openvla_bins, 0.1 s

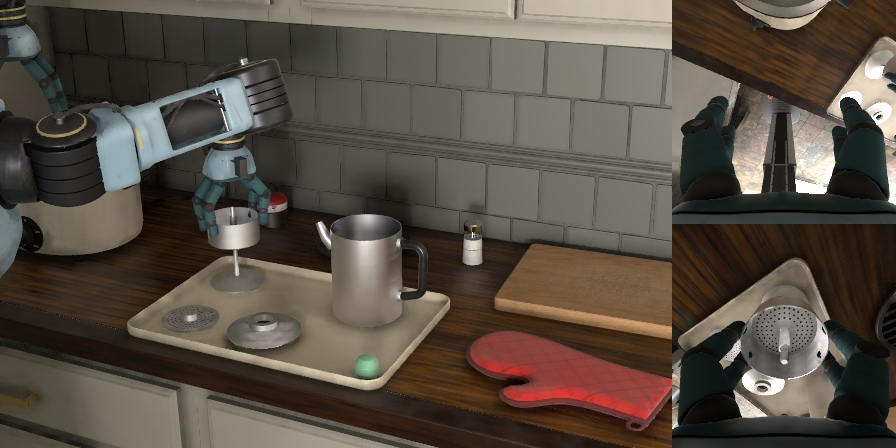R -178 -7 1780, 3 93 36, 84 -22 50, 78, tips 19 -46 131, 19 48 131, -19 47 131, -19 -46 131. L -520 -195 1700, 3 93 37, 100 -1 -5, 112, tips 19 66 131, 19 -66 131, -19 -66 131, -19 66 131. Camera 773, -3 -93 -37

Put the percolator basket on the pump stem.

128 128 128 128 128 128 143 128 128 128 128 128 128 128 128 128 128 128 128 128 128 128 128 128 128 255 128 128 128 128 128 128 128 128 128 128 128 128
